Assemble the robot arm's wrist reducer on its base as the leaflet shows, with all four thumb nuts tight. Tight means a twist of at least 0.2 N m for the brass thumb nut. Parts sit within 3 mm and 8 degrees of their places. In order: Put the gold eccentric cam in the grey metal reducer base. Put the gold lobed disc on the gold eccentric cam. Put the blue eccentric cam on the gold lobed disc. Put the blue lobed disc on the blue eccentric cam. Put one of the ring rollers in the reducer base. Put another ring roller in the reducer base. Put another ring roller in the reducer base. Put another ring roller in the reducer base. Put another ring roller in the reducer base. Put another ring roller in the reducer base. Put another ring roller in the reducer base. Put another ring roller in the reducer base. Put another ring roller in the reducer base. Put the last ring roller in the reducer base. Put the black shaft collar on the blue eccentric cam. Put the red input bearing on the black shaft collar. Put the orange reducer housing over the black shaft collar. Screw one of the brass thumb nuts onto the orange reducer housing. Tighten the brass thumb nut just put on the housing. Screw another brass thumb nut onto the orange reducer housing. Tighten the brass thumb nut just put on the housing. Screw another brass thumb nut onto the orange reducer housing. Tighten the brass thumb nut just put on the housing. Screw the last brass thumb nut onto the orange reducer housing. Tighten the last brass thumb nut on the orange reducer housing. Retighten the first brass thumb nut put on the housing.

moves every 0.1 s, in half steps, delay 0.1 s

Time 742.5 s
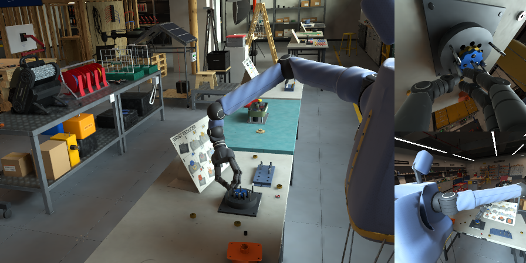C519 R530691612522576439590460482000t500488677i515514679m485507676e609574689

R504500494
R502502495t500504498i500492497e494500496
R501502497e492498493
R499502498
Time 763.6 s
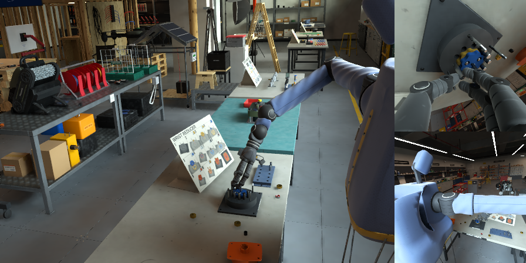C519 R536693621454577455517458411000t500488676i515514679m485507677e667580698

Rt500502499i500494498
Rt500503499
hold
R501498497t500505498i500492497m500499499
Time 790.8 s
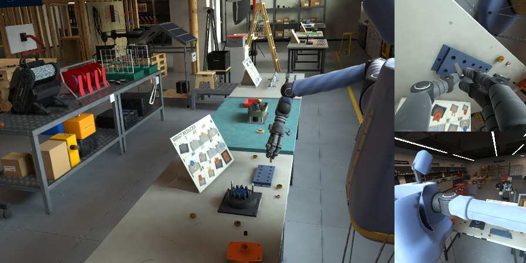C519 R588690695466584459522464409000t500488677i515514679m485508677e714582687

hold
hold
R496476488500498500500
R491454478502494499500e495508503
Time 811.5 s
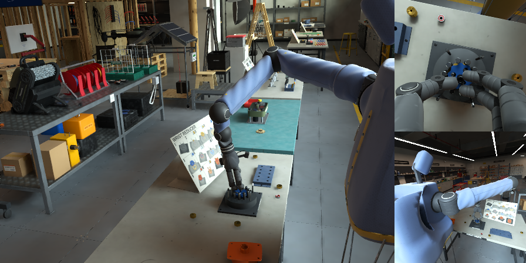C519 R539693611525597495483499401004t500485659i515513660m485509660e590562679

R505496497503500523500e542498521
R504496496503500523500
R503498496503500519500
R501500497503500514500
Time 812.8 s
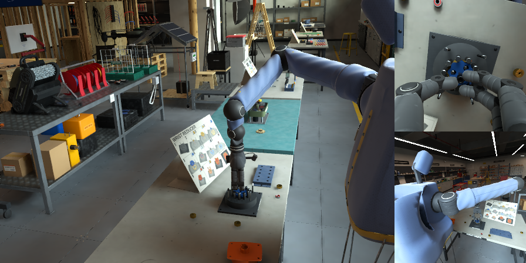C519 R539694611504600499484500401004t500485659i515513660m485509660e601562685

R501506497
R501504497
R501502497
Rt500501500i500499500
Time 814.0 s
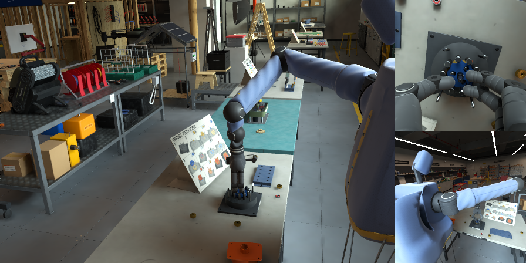C519 R539696611504600499484500401018t500478659i515519661m485518660e600564685

hold
R503492496
R503486496
R501478497
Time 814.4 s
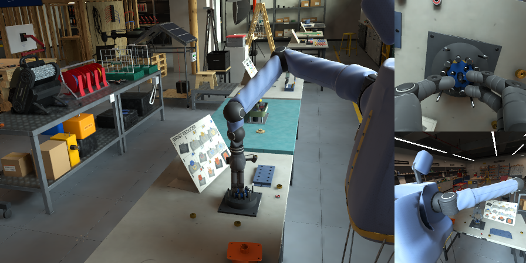C519 R539695611504600499484499401019t500479659i515520661m485520660e600563685

R502474499
R502480499
hold
hold
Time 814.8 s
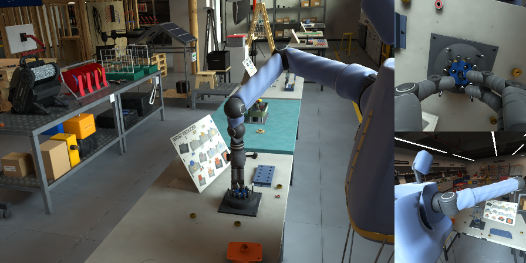C519 R539691611504600499484500401019t500479659i515520661m485520660e602562685

hold
R511480499t500495500i500505500m500504500
R525464501501496502500
R553460507499492503500e561484523
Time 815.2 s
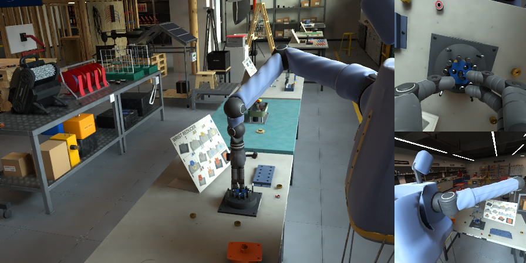C519 R540690612504600499484500401020t500478659i515521661m485521660e603561685

R579472514499490503500e582492530
R599486519501488502500
R612502522501486502500
R612520522501486502500
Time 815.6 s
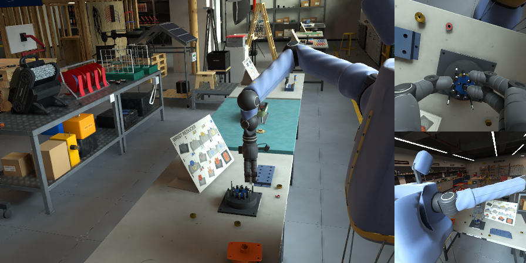C519 R555684615502600499491499400028t500474659i515525661m485524660e619559691

R609536521501486502500e610542527
R589550516501488502500e588540518
R565556510503490501500
R543554505502494499500
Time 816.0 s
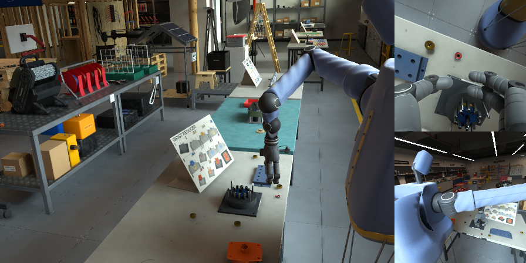C519 R577691619500600499501499400028t500474659i515525661m485524660e640567697

R521544503
R506522499
R503506496
hold
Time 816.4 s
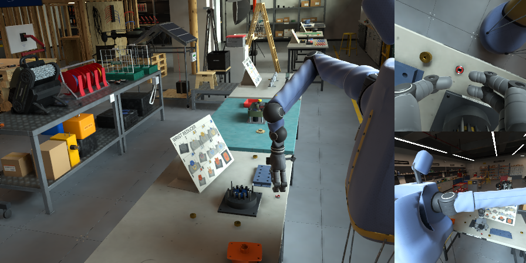C519 R583701621500600500504500400028t500474659i515525661m485524660e643573697

hold
R502510499500494500500
R501524502500488500500
R501534502501490502500e520536503
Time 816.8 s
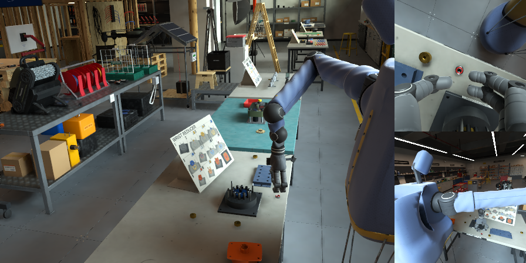C519 R583702620500600500504500400028t500474659i515525661m485524660e643573698

R503534501501494502500
R504526498
R501516497
R501514497
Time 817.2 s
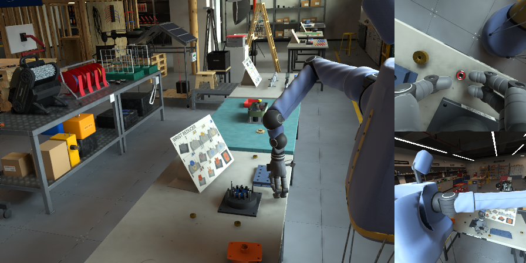C519 R583710621500600500511500401028t500474659i515525661m485524660e643579698

R501516497
R501514497
R501508497
R501502497
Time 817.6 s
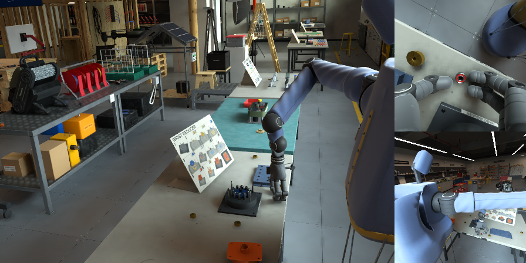C519 R583713621500600500511500401028t500474659i515525661m485524660e642580698

R501502497
hold
hold
R502498499
R502496499t500506500i500496500m500496500
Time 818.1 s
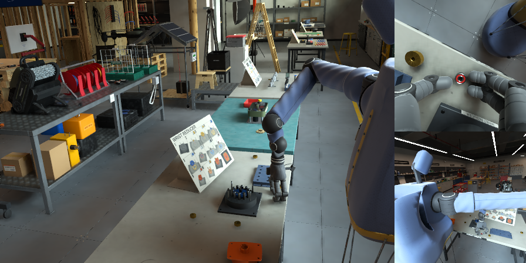C519 R583714621500600500511500401028t500474659i515524660m485524660e642581698

Rt500507500i500495500m500495500
hold
Rt500504500i500495500m500495500
Ri500495500m500495500
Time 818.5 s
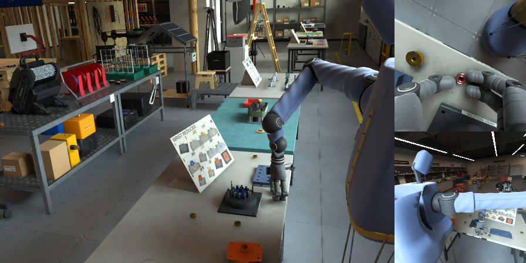C519 R583713621500600500511500401017t500480659i515520660m485520660e643581698

Rt500502500i500495500m500495500
Rt500497500i500501500m500495500
Rm500495500
Rm500495500
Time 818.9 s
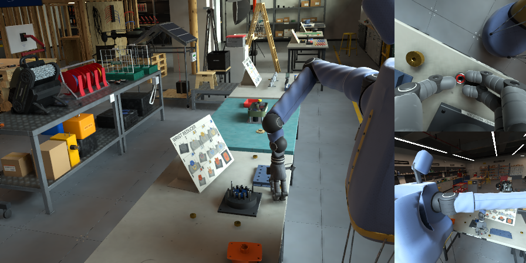C519 R583713621500600500511500401014t500480659i515518660m485514660e643581698

Rm500495500
Rm500495500
Rt500506498i500496499m500498499
Rt500511495i500492497m500496497
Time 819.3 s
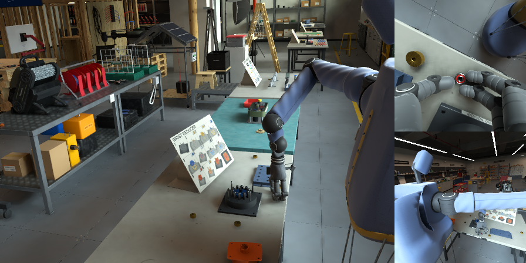C519 R583713621500600500511500401013t500478659i515519660m485509660e643581698

Rt500514493i500489495m500493495
hold
Ri500488494
R501496497t500511495i500486494
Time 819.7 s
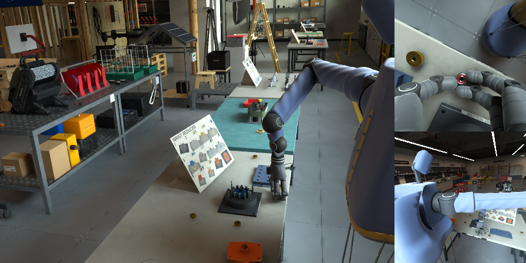C519 R583713621500600500511500401005t500483658i515519661m485502655e643581698

Rm500498500
Ri500485493
hold
Rt500511494i500483492m500498500
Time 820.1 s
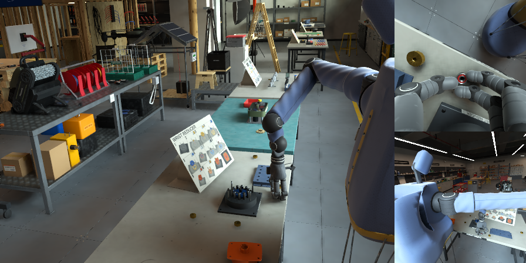C519 R583713621500600500511500401003t500484658i515520661m485500655e643580698

hold
hold
R501490497
R503484496
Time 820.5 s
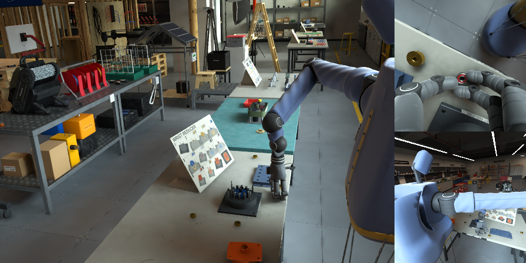C519 R583713621500600500511500401002t500484659i515520662m485499656e643580698

R503480496
R501478497500500500500
R499478498
R501480497
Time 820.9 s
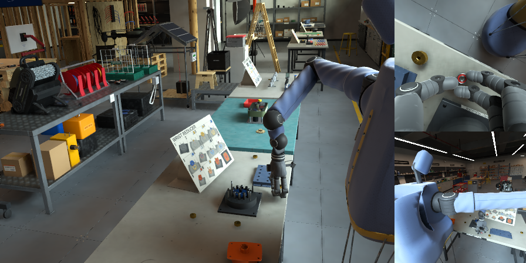C519 R583710621499600500511500401002t500485659i515520662m485499656e644579698

R501480497
R501480497
R501486497
hold
